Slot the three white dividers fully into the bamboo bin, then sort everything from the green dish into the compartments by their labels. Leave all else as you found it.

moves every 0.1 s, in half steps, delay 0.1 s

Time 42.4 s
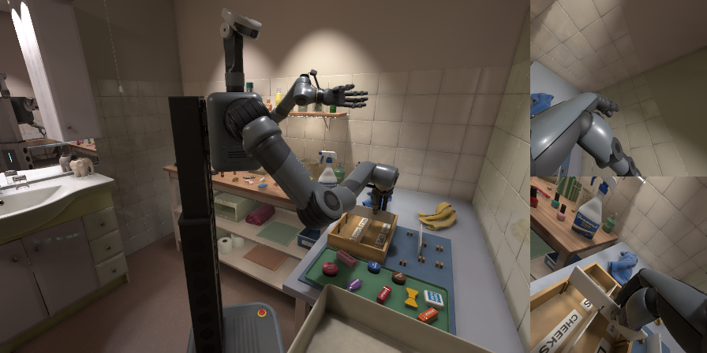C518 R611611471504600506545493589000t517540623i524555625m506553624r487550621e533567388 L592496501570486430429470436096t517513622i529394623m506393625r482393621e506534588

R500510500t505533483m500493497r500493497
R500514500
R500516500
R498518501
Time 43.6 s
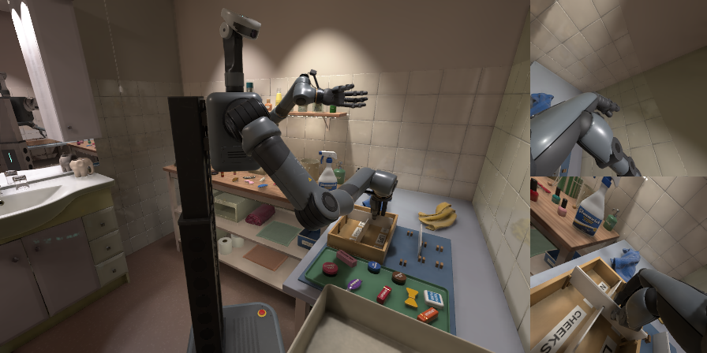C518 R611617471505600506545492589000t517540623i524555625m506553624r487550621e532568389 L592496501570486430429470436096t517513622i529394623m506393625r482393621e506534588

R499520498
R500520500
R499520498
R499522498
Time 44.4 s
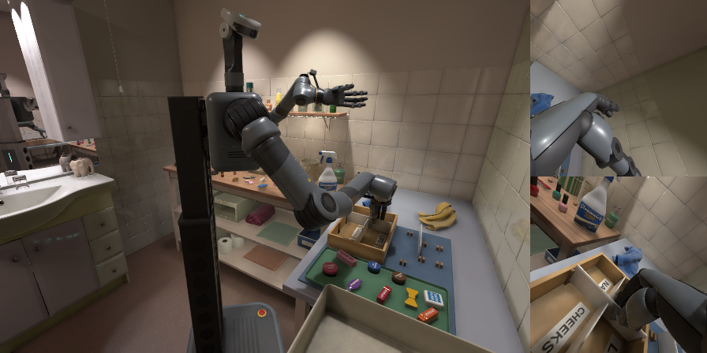C518 R611622471505600507545492589000t517540623i524555625m506553624r487550621e531569390 L592496501570486430429470436096t517513622i529394623m506393625r482393621e506534588

R500522500
R500522500
R499520498
hold
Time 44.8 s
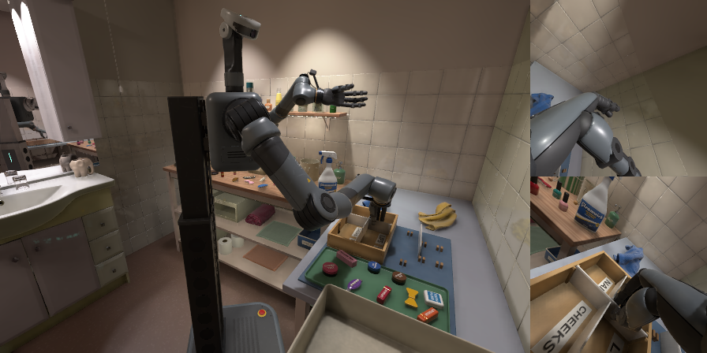C518 R611623472505600507545492589000t517540623i524555625m506553624r487550621e531570391 L591496501570486430429470436096t517513622i529394623m506393625r482393621e506534588

hold
hold
R500510497
R500504497t504526488i498482491m500496498r500494497
R502502499t501509497i499493497m500498499r500498499
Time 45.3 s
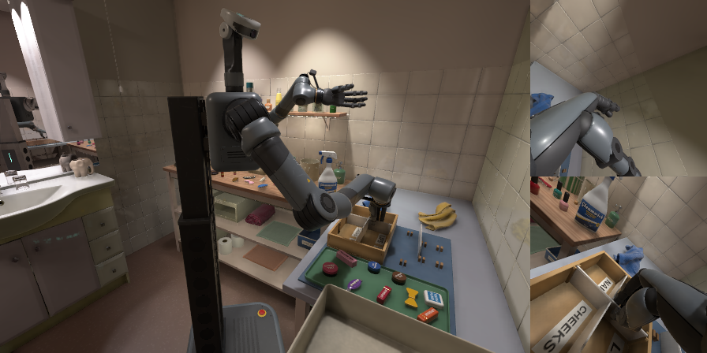C518 R611623472505600506545492589000t517540623i524555625m506553624r487550621e531570391 L592496501570486430429470436096t517513622i529394623m506393625r482393621e506534588

Rt500499500i500501500m500501500r500501500
Rt500499500i500501500m500501500
Rt500499500i500502500m500502500r500502500
Rt500498500i500502500m500502500r500502500
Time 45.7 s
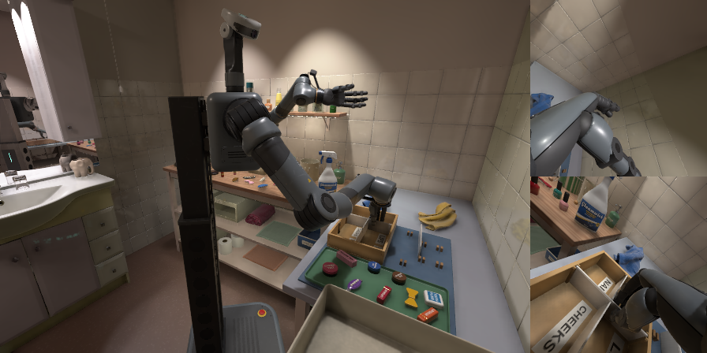C518 R611623472504600506545492589002t517537624i524557625m506554624r487551621e531569391 L592496501570486430429470436096t517513622i529394623m506393625r482393621e506534588

Rt500495500i500505500m500506500r500505500
Rt500493500i501506500m500507500r499511500
Rt500496500i500504500r499508500
Rr499506500
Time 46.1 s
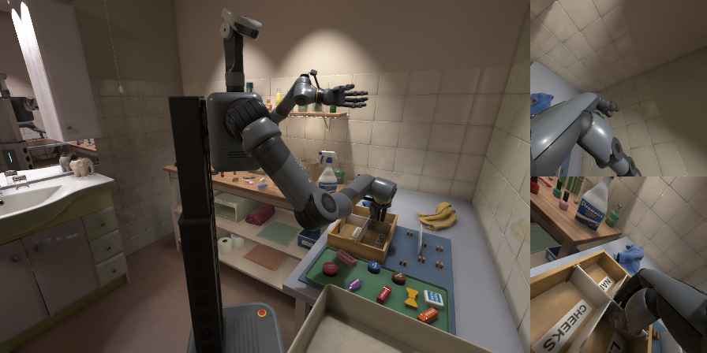C518 R612624471504600506545493589013t517532624i525562625m506561624r486559621e531569391 L592496501570486430429470436096t517513622i529394623m506393625r482393621e506534588

R498496501
R498480501
R498462501i500500499
R494458505499500498500
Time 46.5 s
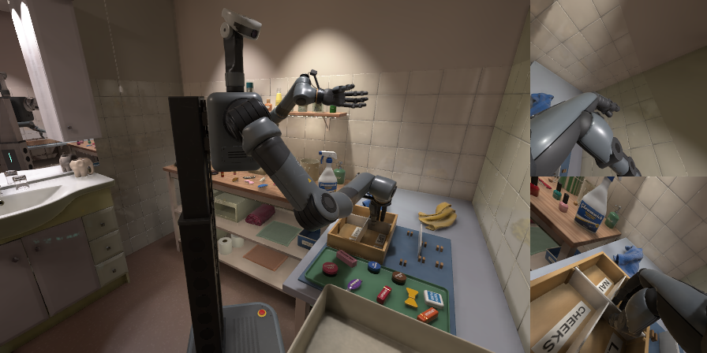C518 R611621472504600506545492589015t517531624i525562625m506562624r486563621e531569390 L592496501570486430429470436096t517513622i529394623m506393625r482393621e506534588

R484464509496500495500t500503500i500496500m500498500r500497500
R472480519491500492500t500505500m500496500r501494500
R462494529489500486500m500496500
R455500533489500486500t500504500i499495500m500495500r501494500
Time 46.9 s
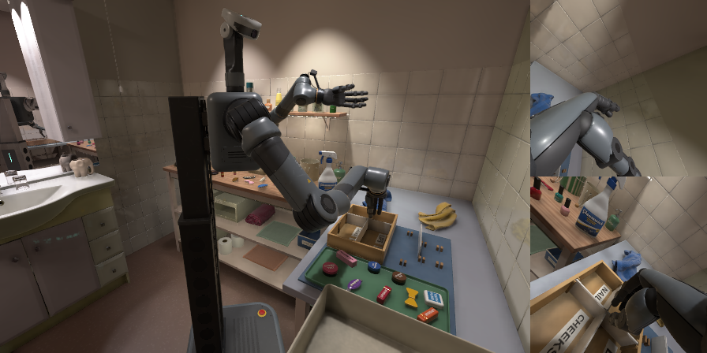C518 R607615474509600502544494589009t517535624i525559625m506560624r486559621e530569389 L592496501570486430429470436096t517513622i529394623m506393625r482393621e506534588

R455500533489500486500t500504500i499495500m500495500r501494500
R463502527490500487500t500504500i499494500m500495500
R473504520493500490500t500504500i500495500m500495500
R486508511t500503499i500497499m500499500
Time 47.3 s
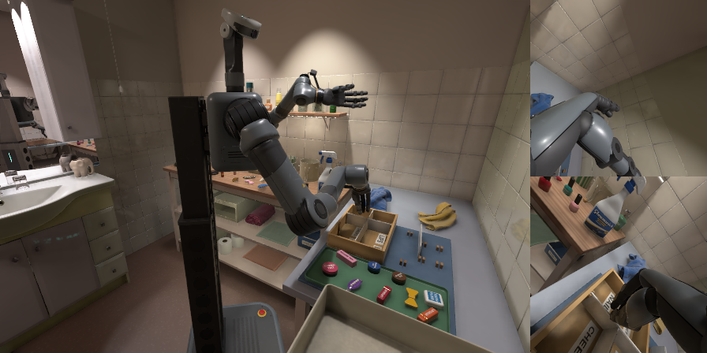C518 R599615481520598494544496590000t517539624i524553625m506553625r487552621e525574391 L592496501570486430429470436096t517513622i529394623m506393625r482393621e506534588

R495512504t501514495i499491496m500496498
R500508500t503527488i499484492m500493496
Rt503520492i499487495m500494498
Rt502510496i499492497m500498499
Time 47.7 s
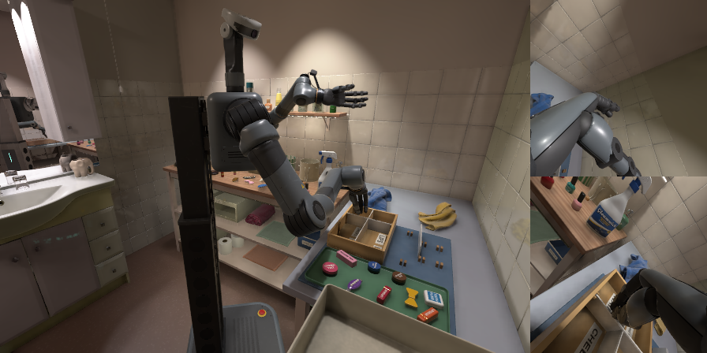C518 R598616481520598494544496590000t516544622i524551624m506551624r487552621e524574391 L592496501570486430429470436096t517513622i529394623m506393625r482393621e506534588

Rt501501499i500497499m500500501
Rt501499500i500498499
R500504500
R500510500m500500499
R499512498
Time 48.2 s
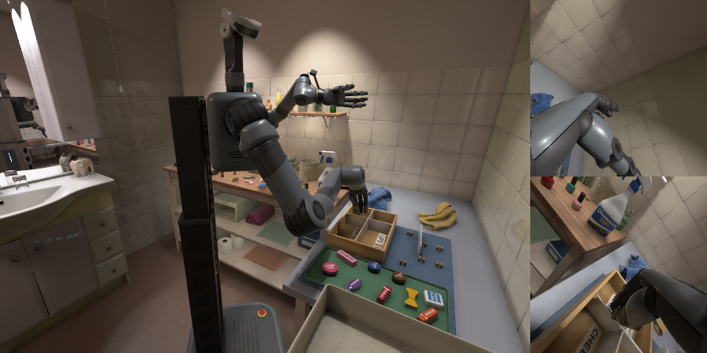C518 R598617481520598494544496590000t516541623i524552625m506552625r487552621e524575391 L592496501570486430429470436096t517513622i529394623m506393625r482393621e506534588

R500512500
R500512500
R499512498r500496500
R499516498500500500500t501505498i500497499m500499500
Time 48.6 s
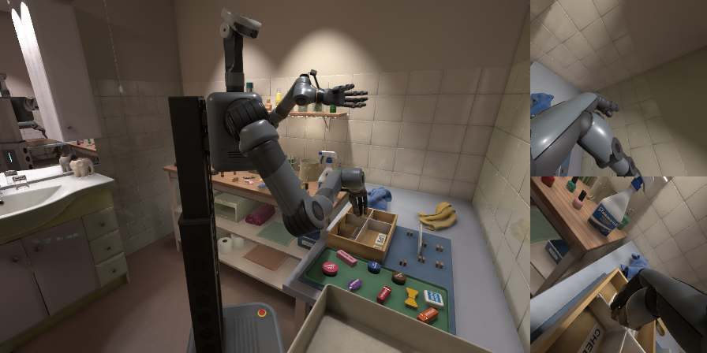C518 R598619481521598494544496590000t516541623i524552624m506552624r487552621e524575392 L592496501570486430429470436096t517513622i529394623m506393625r482393621e506534588

R500518497i500496499
R499518496
hold
R499518496t502506499i500496499
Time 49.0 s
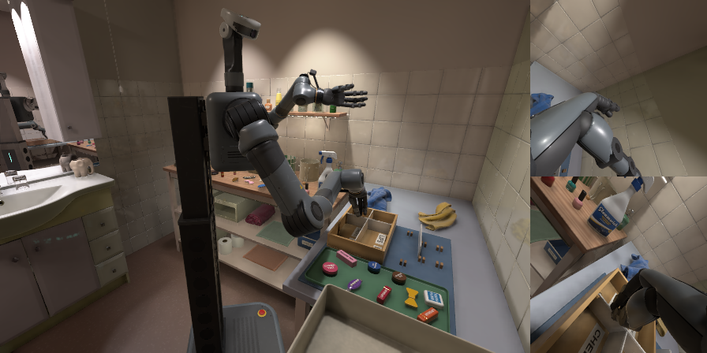C518 R598619482522598495544495590000t516541623i524551625m506551624r487548621e524575392 L592496501570486430429470436096t517513622i529394623m506393625r482393621e506534588

hold
R499516496
R499510496
R499500496
R500480497498502501500
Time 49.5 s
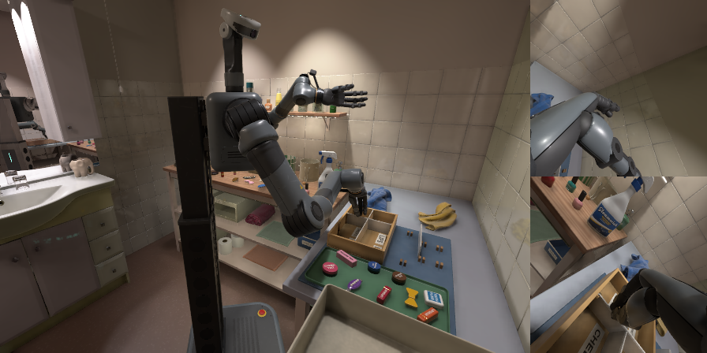C518 R598619481521598495544495590000t516542623i524552625m506551624r487548621e524575391 L592496501570486430429470436096t517513622i529394623m506393625r482393621e506534588

R500460497500506500500
R502452496503516500500t501506498r500503500
R505460494504528502500r500504500
R516476485506536501500t501502499i500499499m500502500r499506500
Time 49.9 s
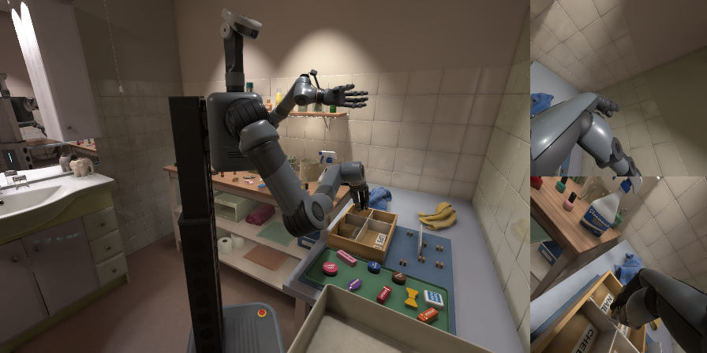C518 R598611481520598494551495586000t516542623i524552625m506552624r487549621e524575391 L592496501570486430429470436096t517513622i529394623m506393625r482393621e506534588

R531488474504538499500t501494500i501509501m500508500r499508500
R538500467504536499500t501488501i501507499m500509501r499513500e496506508
R543504463506536501500i501510500m500510501r499510500
R543508463506536501500m500506500
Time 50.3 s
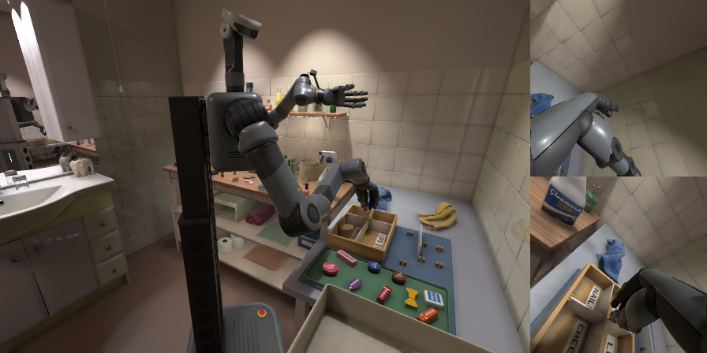C518 R606609474517598493575492566011t517533624i525559625m506561625r486562621e522577394 L592496501570486430429470436096t517513622i529394623m506393625r482393621e506534588

R539506466506536501500t500497500
R539506466504536499500i500502500
R539506466504536499500
R541508465503536500500
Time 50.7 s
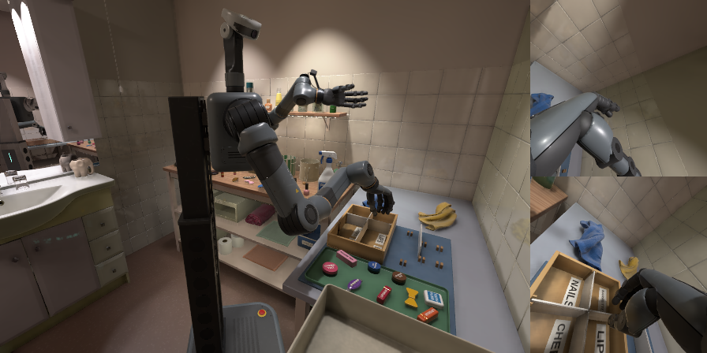C518 R614611467514599492588491546017t517530624i525564625m506564624r486564621e521578398 L592496501570486430429470436096t517513622i529394623m506393625r482393621e506534588

R541506465506536501500
R541506465506536501500
R538506464504536499500
R538506464504536499500
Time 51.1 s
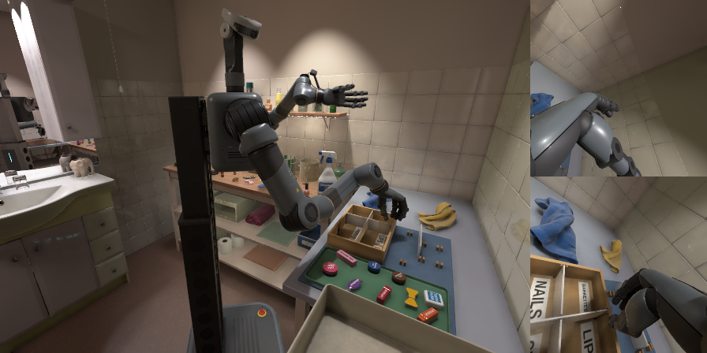C518 R622612460511599493597491520018t517530624i525564625m506564624r486564621e523579402 L592496501570486430429470436096t517513622i529394623m506393625r482393621e506534588

R539506466506536501500
R541506465506536501500
R541506465504536499500
R539506466504536499500
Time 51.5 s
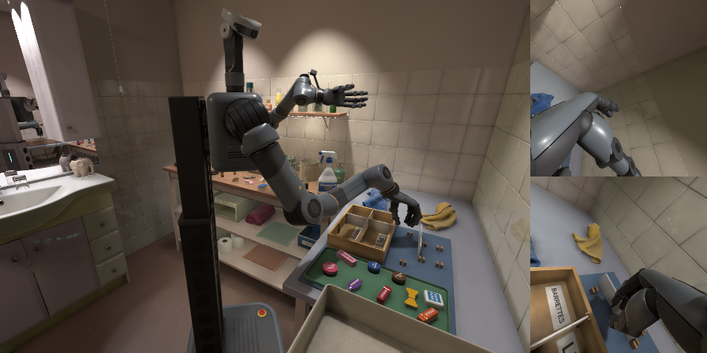C518 R632614452508599494599491490018t517530624i525564625m506564624r486564621e527577409 L592496501570486430429470436096t517513622i529394623m506393625r482393621e506534588

R539506466504534499500
R534506469503530500500
R530504473503526500500e531478504
R522502479503520500500e526480495
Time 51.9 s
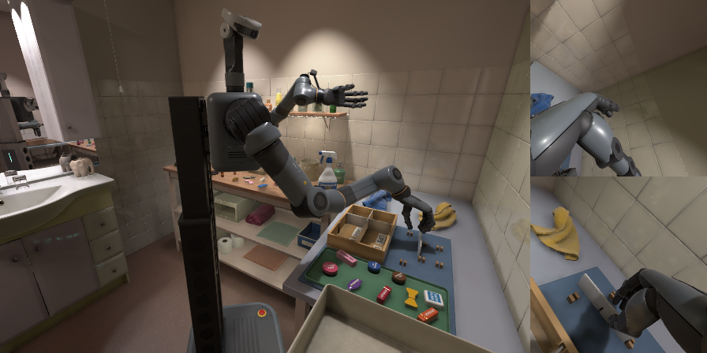C518 R639615446506600495595492469018t517530624i525564625m506564624r486564621e532574413 L592496501570486430429470436096t517513622i529394623m506393625r482393621e506534588

R515502484503514500500e519484496
R508502491502510499500e512490499
R505500496e506496501
R502500499500502500500
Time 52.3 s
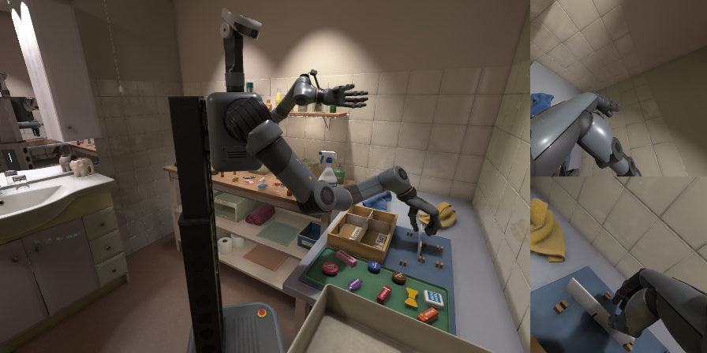C518 R642616443506600496591493460018t517530624i525564625m506564624r486564621e536571412 L592496501570486430429470436096t517513622i529394623m506393625r482393621e506534588

hold
hold
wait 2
R496506498
R494512495
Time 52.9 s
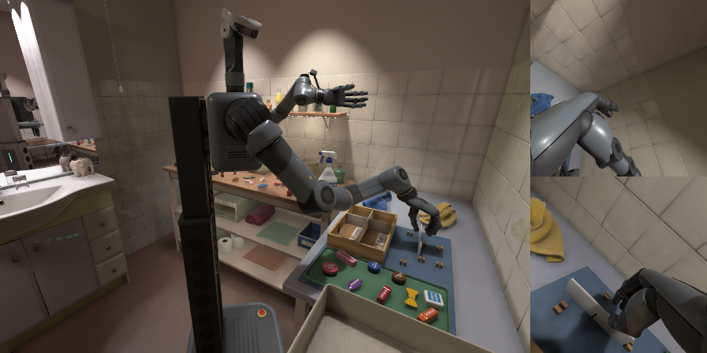C518 R642616443506600496591493459018t517530624i525564625m506564624r486564621e536571412 L592496501570486430429470436096t517513622i529394623m506393625r482393621e506534588

R495518496
R499522498
R500524500
R500524500
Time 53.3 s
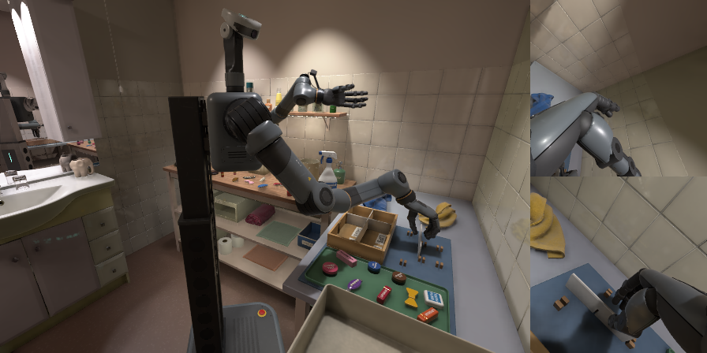C518 R641619442506600496591493459018t517530624i525564625m506564624r486564621e535571412 L592496501570486430429470436096t517513622i529394623m506393625r482393621e506534588

R500524500
R500520500
R498512501
hold
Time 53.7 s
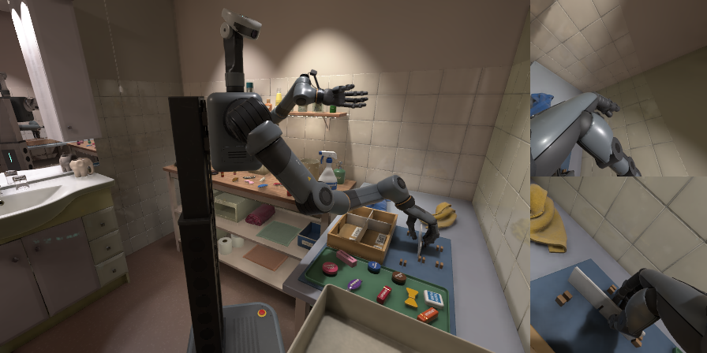C518 R641625442506600496591493459018t517530624i525564625m506564624r486564621e535572413 L592496501570486430429470436096t517513622i529394623m506393625r482393621e506534588

hold
Rt500503500i500497500m500498500r500497500
Rt500505500i499494500m500495500r500495500
Rt500505500r500494500
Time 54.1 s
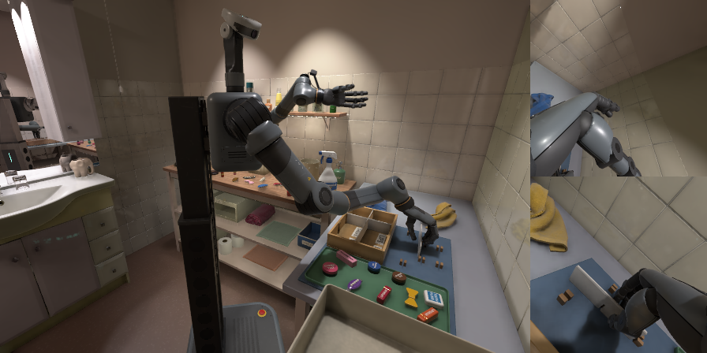C518 R641625442506600496591493459015t517531624i525563625m506563624r486563621e535572413 L592496501570486430429470436096t517513622i529394623m506393625r482393621e506534588

Rt500505500i499494500m500495500r501494500
Rt500505500i499494500m500495500r501494500
Rt500505500i499494500m500495500r501494500
Rt500500499i500498499m500495500
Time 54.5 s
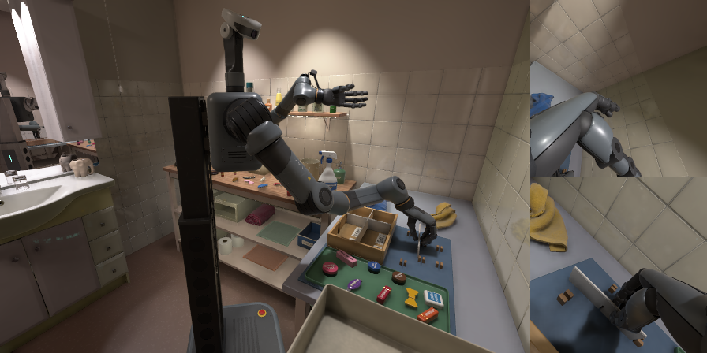C518 R641625442506600496591493459003t517536624i524556626m506556625r487555621e535572413 L592496501570486430429470436096t517513622i529394623m506393625r482393621e506534588

Rt500502499i500496499m500500499r500496500
Rt502516494i499489496m500498498r500496500
Rt504529488i499483493m500494497
R500496500t505537481i498478489m500491496r501493497
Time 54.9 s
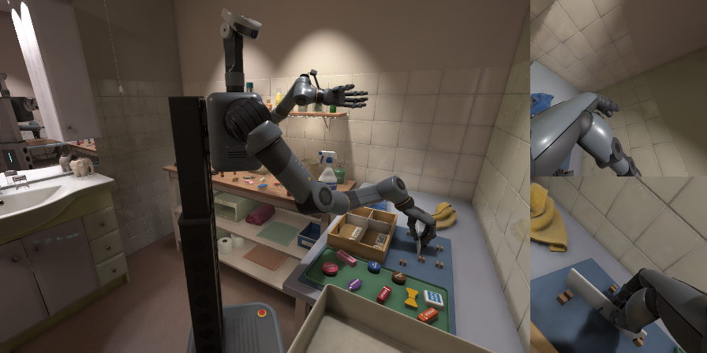C518 R641625442506600496591493459000t517538623i524554625m506554623r487551622e535572413 L592496501570486430429470436096t517513622i529394623m506393625r482393621e506534588

R500480500r501492496
R500462500r501491496
R500450500i498477489r501493496
R500448500
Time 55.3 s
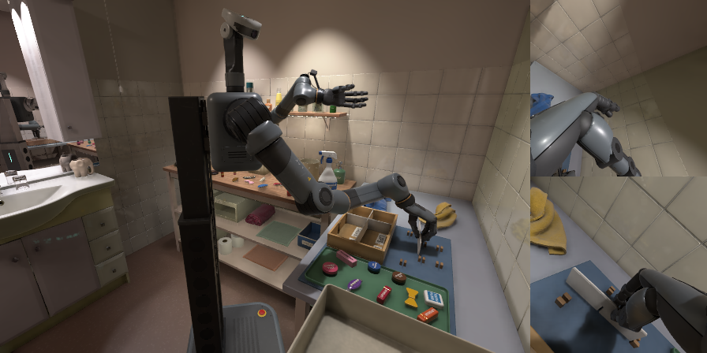C518 R641621442506600496591493459000t517539623i524554625m506553623r487550622e535572413 L592496501570486430429470436096t517513622i529394623m506393625r482393621e506534588

R500448500501496502500
R500450500500492503500
R499448498498480501500
R497448500500470500500
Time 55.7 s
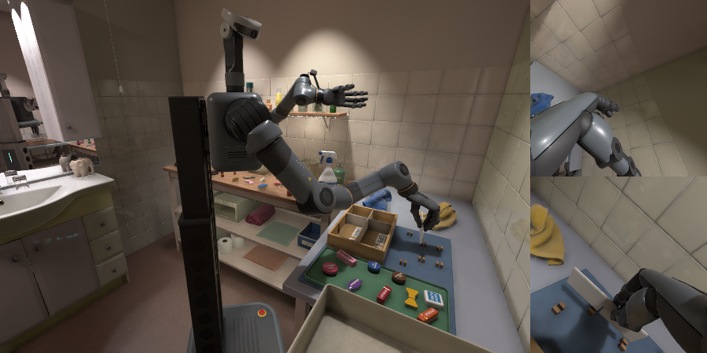C518 R641609442505600496593494464000t517539623i524554625m506553623r487550621e536571410 L592496501570486430429470436096t517513622i529394623m506393625r482393621e506534588

R493456500500464500500e496498461
R488466501500464500500
R480474503500464500500
R472478506501464502500
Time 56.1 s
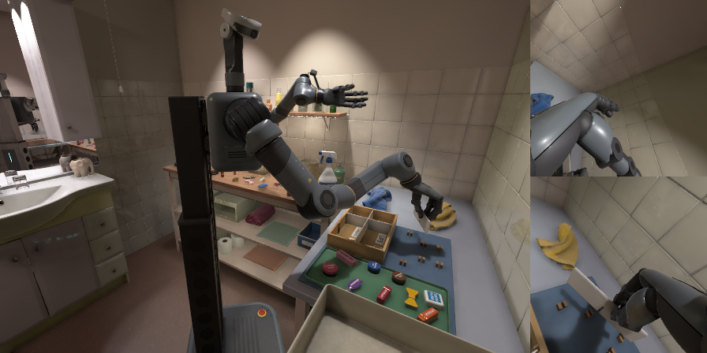C518 R640600442506600497599493486000t517539623i524554625m506553623r487550621e535571404 L592496501570486430429470436096t517513622i529394623m506393625r482393621e506534588

R460482510501462502500
R448486511500462500500
R438490511500464500500
R434494512501464502500
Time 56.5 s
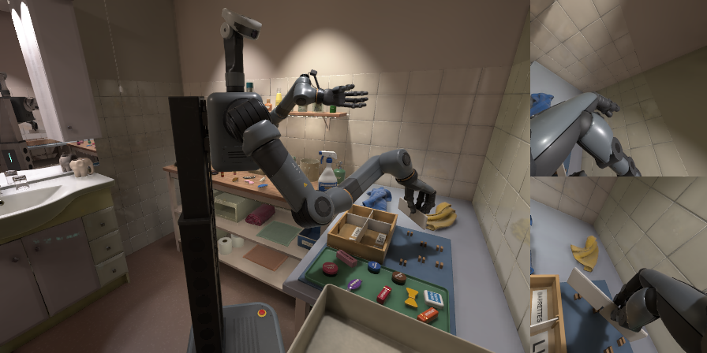C518 R630596445507600500598493517000t517539623i524554625m506553623r487550621e527574394 L592496501570486430429470436096t517513622i529394623m506393625r482393621e506534588

R435498513501462502500
R440498513501462502500
R443500510501464502500
R443500510501464502500t506534482m500492495r500495497
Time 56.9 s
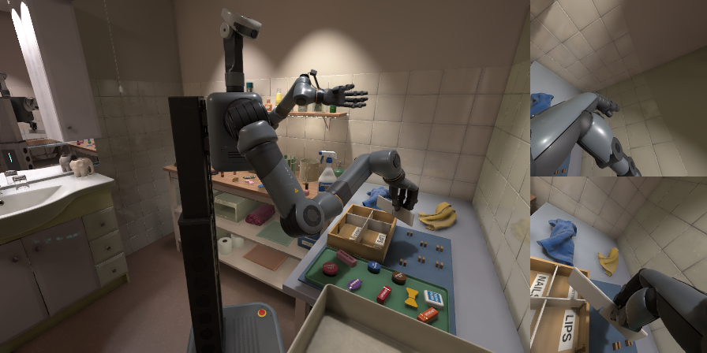C518 R618595447507600502591493540000t517539623i524554625m506553623r487550621e522575388 L592496501570486430429470436096t517513622i529394623m506393625r482393621e506534588

R443502510501464502500
R444502512501462502500
R448508511501462502500
R456516508501464502500
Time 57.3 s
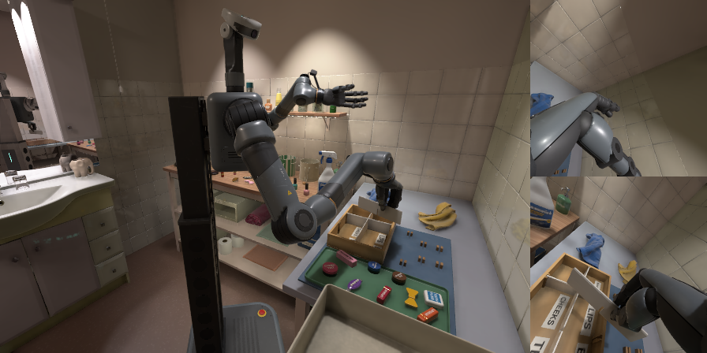C518 R605596449506600504575493566000t517539623i524554625m506552623r487550621e515574379 L592496501570486430429470436096t517513622i529394623m506393625r482393621e506534588

R468522507501464502500
R475528504500466500500
R484528502500470500500
R491528502500474503500
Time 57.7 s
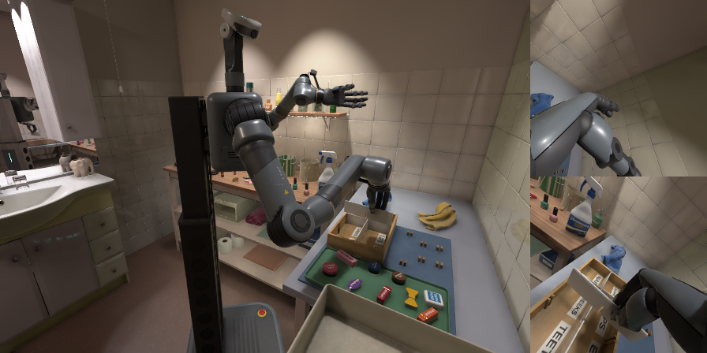C518 R598601451505600506555492583000t517539623i524554625m506553623r487550621e513572375 L592496501570486430429470436096t517513622i529394623m506393625r482393621e506534588

R498520501501482502500
R500514500500490500500
R500508500500494500500
hold
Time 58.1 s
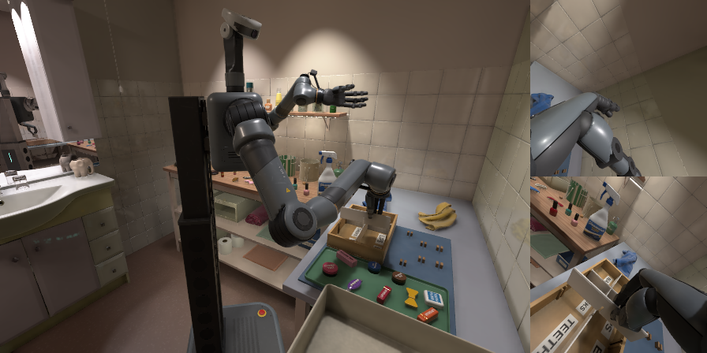C518 R597605451504600507545492589000t517539623i524554625m506553623r487550621e514571374 L592496501570486430429470436096t517513622i529394623m506393625r482393621e506534588

hold
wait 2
R500502500i498476488r500496498
R500506500501502502500
R499510498502502503500
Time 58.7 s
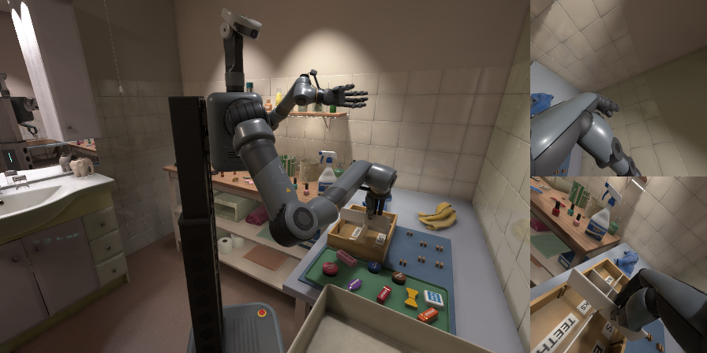C518 R597606451503600507545492589000t517539623i524554625m506553623r487550621e515571375 L592496501570486430429470436096t517513622i529394623m506393625r482393621e506534588

R499512498504500505500
R502512499504500502500
R502510499504500502500
R500510500
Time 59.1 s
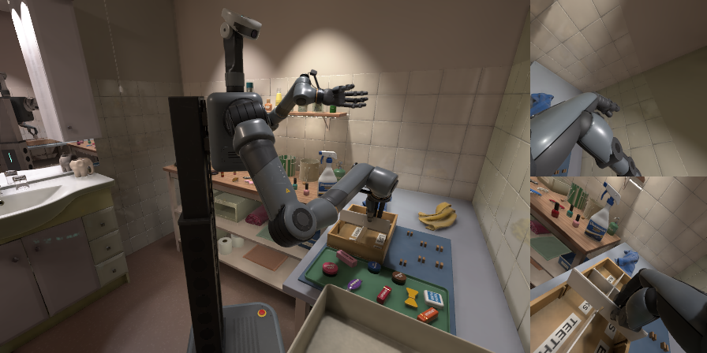C518 R597608451501600510545491589000t517539623i524554625m506553623r487550621e514571375 L592496501570486430429470436096t517513622i529394623m506393625r482393621e506534588

R500510500
R500510500
R500510500
R500512500
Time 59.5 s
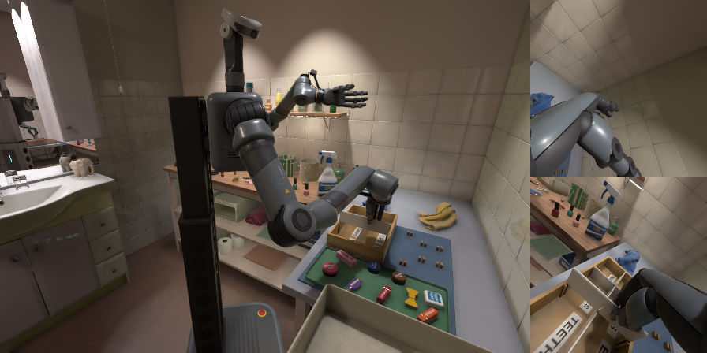C518 R597610451500599510545491589000t517539623i524554625m506553623r487550621e514572375 L592496501570486430429470436096t517513622i529394623m506393625r482393621e506534588

R500512500
R500510500
R500512500
R500514500
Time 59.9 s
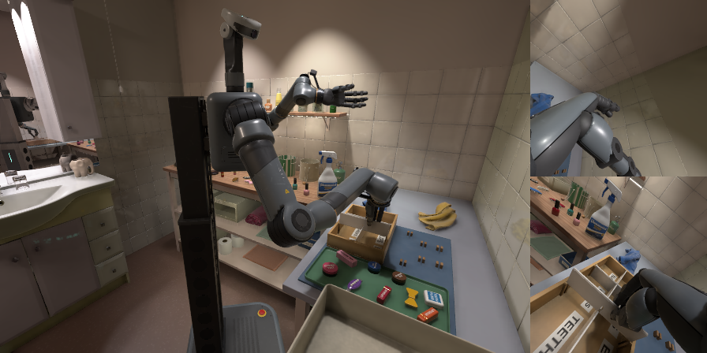C518 R597612451501599510545491589000t517539623i524554625m506553623r487550621e514572376 L592496501570486430429470436096t517513622i529394623m506393625r482393621e506534588

R499514498
R499516498
R500516500
R500516500
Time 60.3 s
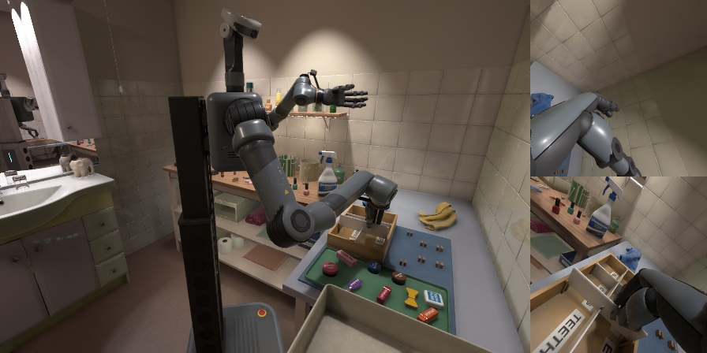C518 R597615451501599510545491589000t517539623i524554625m506553623r487550621e513572376 L592496501570486430429470436096t517513622i529394623m506393625r482393621e506534588

R500514500
R500514500
R500514500
R499514498
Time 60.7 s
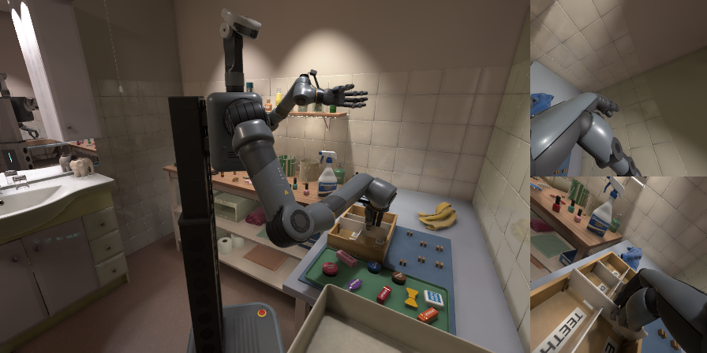C518 R597617451501600510545491589000t517539623i524554625m506553623r487550621e513573376 L592496501570486430429470436096t517513622i529394623m506393625r482393621e506534588

R500516500
R500516500
R500516500
R499518498
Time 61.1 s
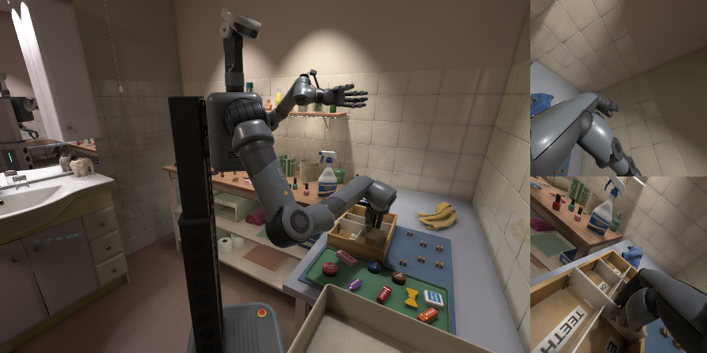C518 R597619451501599510545491589000t517539623i524554625m506553623r487550621e513573377 L592496501570486430429470436096t517513622i529394623m506393625r482393621e506534588

R499518498t505533483i498476487
R500518500
R500518500
R499518498
